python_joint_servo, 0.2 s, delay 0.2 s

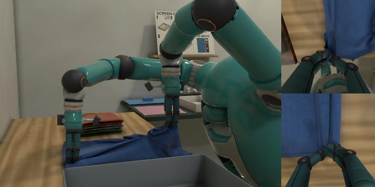R joints 124 33 -88 60 99 -82 -34, 633 -20 26, 6 0 -100, 6 100 1, 0, tips 0 -6 144, 12 4 147, -12 2 147. L joints 152 51 -93 127 -62 71 0, 326 21 124, 1 0 -100, -17 -98 0, 0, tips 0 7 146, 12 -3 147, -12 -3 148. Torso joints 350. Base. Camera 712 921 357, -30 -94 -14, -95 30 0
right.servo_j([2.161, 0.579, -1.532, 1.049, 1.734, -1.426, -0.585])
right.gripper.move(0.000)
right.move_thumb(0.000, -0.006, 0.144)
right.move_index(0.012, 0.004, 0.147)
right.move_middle(-0.012, 0.002, 0.147)
left.servo_j([2.649, 0.896, -1.632, 2.224, -1.077, 1.237, 0.005])
left.gripper.move(0.000)
left.move_thumb(0.000, 0.007, 0.146)
left.move_index(0.012, -0.003, 0.147)
left.move_middle(-0.012, -0.003, 0.148)
torso.move(0.350)
base.move(0.000, 0.000, 0.000)

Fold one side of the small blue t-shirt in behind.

right.move_thumb(0.000, 0.024, 0.124)
right.move_index(0.012, -0.020, 0.132)
right.move_middle(-0.012, -0.025, 0.130)
left.servo_j([2.626, 0.867, -1.598, 2.207, -1.087, 1.254, -0.119])
left.move_thumb(0.000, -0.011, 0.137)
left.move_index(0.012, 0.011, 0.140)
left.move_middle(-0.012, 0.013, 0.140)
